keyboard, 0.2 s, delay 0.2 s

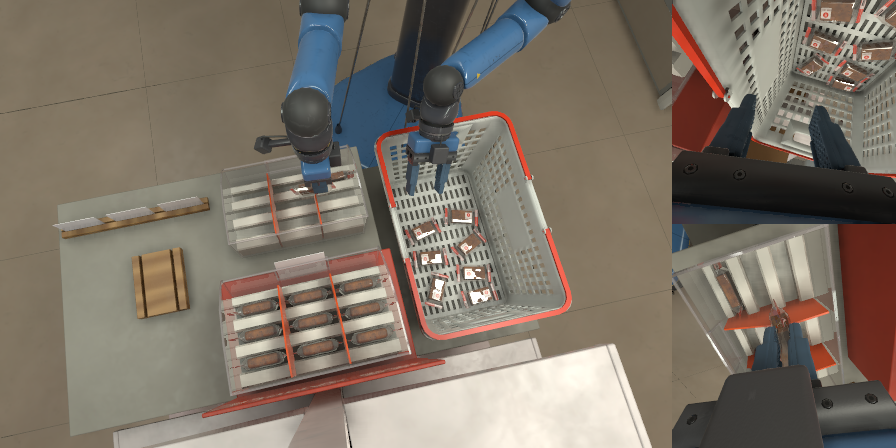R -33 865 323, 6 99 -15, 12 -15 -98, 13. L 193 958 348, -5 75 -65, 98 18 13, 56. Base. Camera 1210, 0 96 27, 100 0 0

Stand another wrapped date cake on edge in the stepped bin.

R> a19 f9 w18 k1 q2 j1 x1 L> d8 f11 s3 i3 e7 l3
